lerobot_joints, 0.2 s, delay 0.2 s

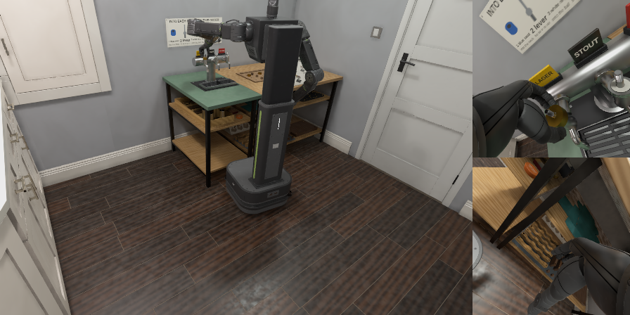R joints -40 13 0 84 0 -12 0, 164 -299 601, -7 -18 -98, 99 13 -10, 81, tips 13 -10 103, 18 89 104, 3 90 105, -11 90 102, -24 88 86. L joints 89 39 -105 90 50 -68 87, 619 205 994, 0 -1 -100, -92 -39 0, 38, tips 13 -14 104, 20 -64 105, 5 -64 105, -8 -34 55, -18 -32 50. Torso joints 801. Base. Camera -1463 990 1515, 74 -39 -55, -44 -90 5
{"right_j1.pos": -40.2, "right_j2.pos": 13.1, "right_j3.pos": -0.2, "right_j4.pos": 84.2, "right_j5.pos": -0.3, "right_j6.pos": -11.9, "right_j7.pos": 0.2, "right_grip.pos": 100, "right_thumb_x.pos": 12.7, "right_thumb_y.pos": -10.4, "right_thumb_z.pos": 103.3, "right_index_x.pos": 17.7, "right_index_y.pos": 89.0, "right_index_z.pos": 104.2, "right_middle_x.pos": 3.4, "right_middle_y.pos": 89.7, "right_middle_z.pos": 105.3, "right_ring_x.pos": -10.5, "right_ring_y.pos": 90.0, "right_ring_z.pos": 102.2, "right_little_x.pos": -23.6, "right_little_y.pos": 87.9, "right_little_z.pos": 85.7, "left_j1.pos": 88.8, "left_j2.pos": 39.0, "left_j3.pos": -104.6, "left_j4.pos": 90.3, "left_j5.pos": 50.5, "left_j6.pos": -68.2, "left_j7.pos": 87.1, "left_grip.pos": 47, "left_thumb_x.pos": 12.8, "left_thumb_y.pos": -13.9, "left_thumb_z.pos": 104.2, "left_index_x.pos": 19.5, "left_index_y.pos": -64.2, "left_index_z.pos": 105.2, "left_middle_x.pos": 5.2, "left_middle_y.pos": -63.9, "left_middle_z.pos": 105.3, "left_ring_x.pos": -8.1, "left_ring_y.pos": -33.7, "left_ring_z.pos": 55.1, "left_little_x.pos": -18.2, "left_little_y.pos": -32.4, "left_little_z.pos": 49.6, "t1.pos": 801.3, "forward.pos": 0.0, "left.pos": 0.0, "turn_left.pos": 0.0}

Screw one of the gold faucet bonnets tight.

{"right_j1.pos": -40.2, "right_j2.pos": 13.1, "right_j3.pos": -0.2, "right_j4.pos": 84.2, "right_j5.pos": -0.3, "right_j6.pos": -11.8, "right_j7.pos": 0.2, "right_grip.pos": 100, "right_thumb_x.pos": 12.5, "right_thumb_y.pos": -10.3, "right_thumb_z.pos": 103.3, "right_index_x.pos": 17.8, "right_index_y.pos": 89.0, "right_index_z.pos": 104.3, "right_middle_x.pos": 3.3, "right_middle_y.pos": 89.6, "right_middle_z.pos": 105.3, "right_ring_x.pos": -10.6, "right_ring_y.pos": 89.9, "right_ring_z.pos": 102.2, "right_little_x.pos": -23.7, "right_little_y.pos": 87.8, "right_little_z.pos": 85.8, "left_j1.pos": 88.8, "left_j2.pos": 39.0, "left_j3.pos": -104.6, "left_j4.pos": 90.3, "left_j5.pos": 50.5, "left_j6.pos": -68.2, "left_j7.pos": 87.1, "left_grip.pos": 18, "left_thumb_x.pos": 14.9, "left_thumb_y.pos": -40.3, "left_thumb_z.pos": 97.5, "left_index_x.pos": 18.8, "left_index_y.pos": -49.8, "left_index_z.pos": 102.6, "left_middle_x.pos": 5.2, "left_middle_y.pos": -49.5, "left_middle_z.pos": 100.8, "left_ring_x.pos": -8.1, "left_ring_y.pos": -33.6, "left_ring_z.pos": 53.1, "left_little_x.pos": -17.2, "left_little_y.pos": -32.5, "left_little_z.pos": 47.6, "t1.pos": 801.3, "forward.pos": 0.0, "left.pos": 0.0, "turn_left.pos": 0.0}
